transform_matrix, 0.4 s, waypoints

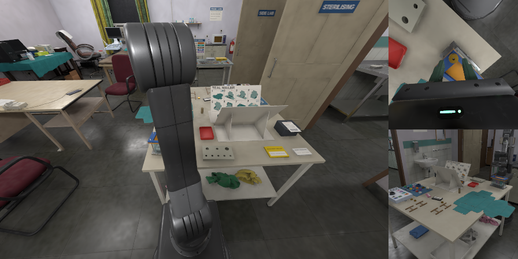R 459 56 174, 0 0 -100, -66 75 0, 40. Base. Head -4 40. Camera -84 -5 674, 76 -5 -64, -7 -100 0
matrix: -0.751 -0.660 0.001 0.459 -0.660 0.751 0.000 0.056 -0.001 -0.001 -1.000 0.174; gripper: 0.040
base: 0.000 0.000 0.000
head: -0.070 0.700

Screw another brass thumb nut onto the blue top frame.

matrix: -0.302 -0.953 0.003 0.462 -0.953 0.302 0.002 0.044 -0.003 -0.003 -1.000 0.217
head: -0.068 0.699
